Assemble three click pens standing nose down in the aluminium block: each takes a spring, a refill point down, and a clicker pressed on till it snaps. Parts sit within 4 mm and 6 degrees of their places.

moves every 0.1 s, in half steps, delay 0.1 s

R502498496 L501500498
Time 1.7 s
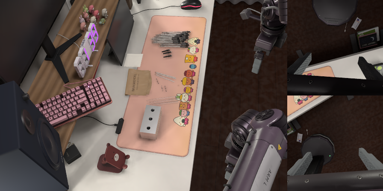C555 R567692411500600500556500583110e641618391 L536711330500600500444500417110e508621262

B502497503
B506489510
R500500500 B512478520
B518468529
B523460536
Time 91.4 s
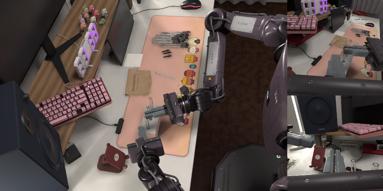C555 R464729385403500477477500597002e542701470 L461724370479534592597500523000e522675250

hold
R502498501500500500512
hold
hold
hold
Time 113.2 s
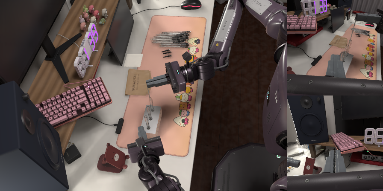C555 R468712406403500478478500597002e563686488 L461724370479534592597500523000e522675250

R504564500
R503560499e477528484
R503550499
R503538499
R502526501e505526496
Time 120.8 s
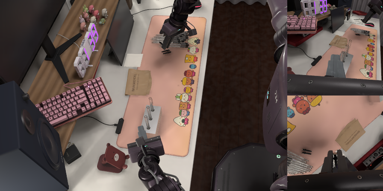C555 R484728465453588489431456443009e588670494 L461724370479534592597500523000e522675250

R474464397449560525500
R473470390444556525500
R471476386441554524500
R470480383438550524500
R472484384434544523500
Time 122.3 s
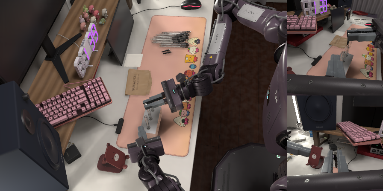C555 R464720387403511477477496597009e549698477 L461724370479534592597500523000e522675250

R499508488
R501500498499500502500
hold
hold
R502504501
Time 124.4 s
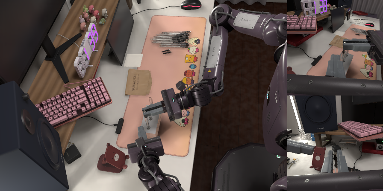C555 R463725385403508478477500597009e547701474 L461724370479534592597500523000e522675250

R502508501
R502518501
R504520502
R504518502
R504518500499500497500
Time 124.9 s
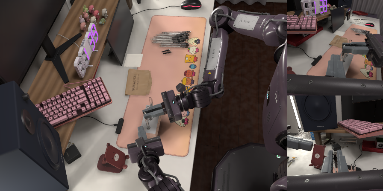C555 R463729385403509478477500597009e547704473 L461724370479534592597500523000e522675250

R504516500500500496500
R504520500503500495500
R505526503504500493500e497496501
hold
hold
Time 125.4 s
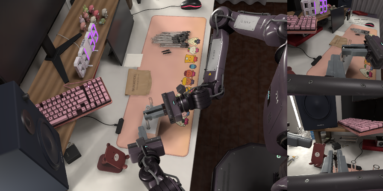C555 R463730385403508477477500597009e547703473 L461724370479534592597500523000e522675250

R504516502503500495500
R502506501502500496500
R502496501501500498500
R502488501500500500500
R502486501
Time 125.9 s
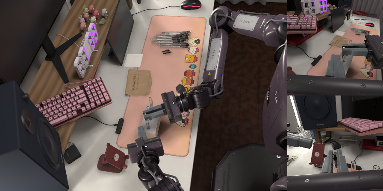C555 R463729385403509477477500597009e547703474 L461724370479534592597500523000e522676250

hold
hold
hold
R502504501
R504510502500500500510
hold
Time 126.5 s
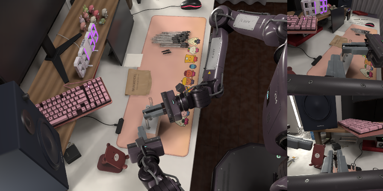C555 R463729385403509477477500597009e547703474 L461724370479534592597500523000e523675250

hold
R503500499
hold
hold
R504498502502500501500
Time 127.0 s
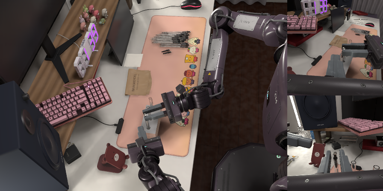C555 R463730385403509477477500597019e547704473 L461724370479534592597500523000e523675250

R515494506512500499500
R527492509523498494500
R528492512544492489500e514452530
R524492515561488486500e519434537
R521492520559486485500
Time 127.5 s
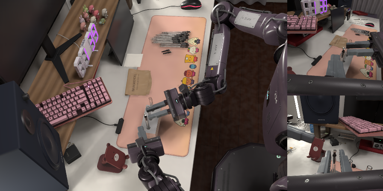C555 R467728387405520477473476593019e550694479 L461724370479534592597500523000e522675250

R519494523552486486500
R518494527549484487496
R518496534552480486500e526464520
R519498541553478484500e512452515
R520500549553476484500e511450510
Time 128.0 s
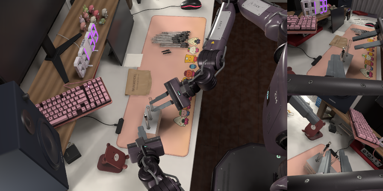C555 R473726396413545479452436560015e558683486 L461724370479534592597500523000e522675250

R521502569559468481500e526450515
R527502588566460477500
R529504605566456476500
R529510614563450474500
R528514620556448475500
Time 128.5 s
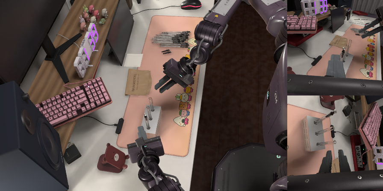C555 R479727421432572484428431494015e572672492 L461724370479534592597500523000e522675250

R529516623550448476500
R526520624546446476500
R526522621541446476500e525490504
R527528619536446478500e513490500
R525530618532446476500e500494500
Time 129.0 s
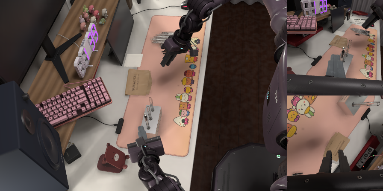C555 R485732452455588489433458438015e583671494 L461724370479534592597500523000e522675250

R525536618531444475500e487490498
R522542615528440476500
R522552610525434473500
R522564601523432469500e436486485
R517568581517434471500e430482480
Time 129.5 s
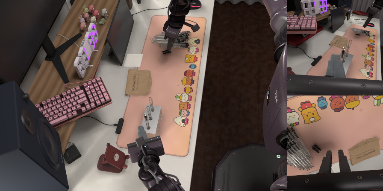C555 R492745484483598495475491404015e575668492 L461724370479534591597500523000e522675250

R510568559513442475500
R507560535508464484500
R506546514505486494500
R504526505503496499500
hold
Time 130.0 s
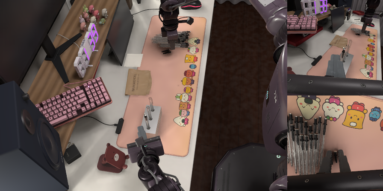C555 R494761496501600500510500401015e564669489 L461724370479534591597500523000e523675250

hold
hold
hold
hold
R500498496
hold
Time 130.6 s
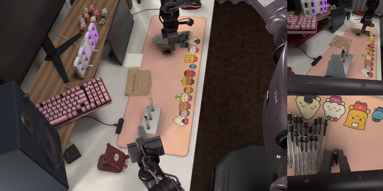C555 R494761496500600500510500401015e564669489 L461724370479534592597500523000e523675250

hold
hold
R504512500
R506526501
R504530500
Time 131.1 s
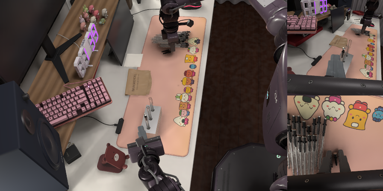C555 R494765496501600500510500401015e564671489 L461724370479534592597500523000e523675250

R503524499
R501514498
R499506497
R495500497
R490498497
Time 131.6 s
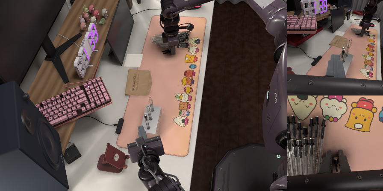C555 R493768496500600500510500401015e562672488 L461724370479534592597500523000e523675250

R487498498
R487498498
R493498496
hold
hold
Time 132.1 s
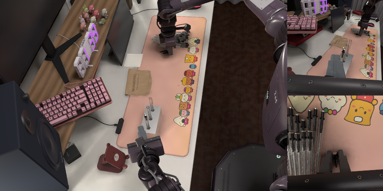C555 R491769496500600500510500401015e559672487 L461724370479534592597500523000e523675250

R503498499499500502485
hold
hold
hold
hold
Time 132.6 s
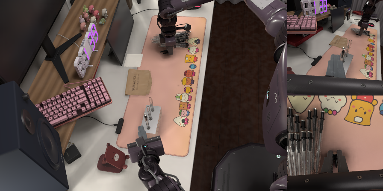C555 R491769496500600500510500401009e560672487 L461724370479534592597500523000e523675250

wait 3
R503474499
R502446496500502500500
R499422488499514506500
R498410479495528513500
R497408471489548521500
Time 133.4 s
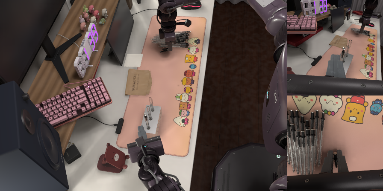C555 R490753494494600499499499400009e566668490 L461724370479534592597500523000e523675250

R493414461484566528500
R490422450477572531500e568504517
R486430439473572531500e563506512
R482438430468570531500e556512509
R480444420463568528500
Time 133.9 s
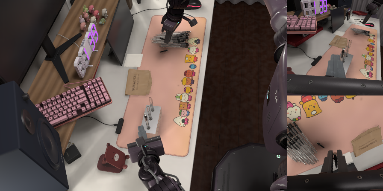C555 R487734481466594492446474420009e586670494 L461724370479534592597500523000e523675250

R479452413457566527500
R479458406452564527500
R477464400449562525500
R475470395445558524500
R475474391441554524500
